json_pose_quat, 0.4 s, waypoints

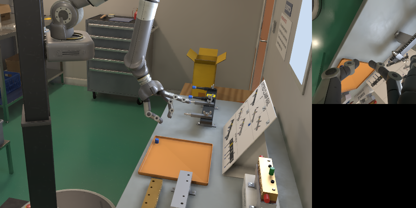R 453 -215 87, 43 -32 -84, 90 8 43, 25, tips 0 -25 176, 30 124 157, 0 23 178, -30 125 157. Base. Camera -48 -1534 730, 30 87 -38, 95 -31 5
{"arm": {"position": [0.453, -0.215, 0.087], "rotation": [0.276, 0.677, 0.681, 0.041], "gripper": 0.025, "thumb": [0.000, -0.025, 0.176], "index": [0.030, 0.124, 0.157], "middle": [0.000, 0.023, 0.178], "ring": [-0.030, 0.125, 0.157]}, "base": [0.000, 0.000, 0.000]}

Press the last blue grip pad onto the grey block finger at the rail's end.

{"arm": {"position": [0.428, -0.249, 0.087], "rotation": [0.222, 0.524, 0.822, -0.022], "ring": [-0.030, 0.124, 0.158]}}
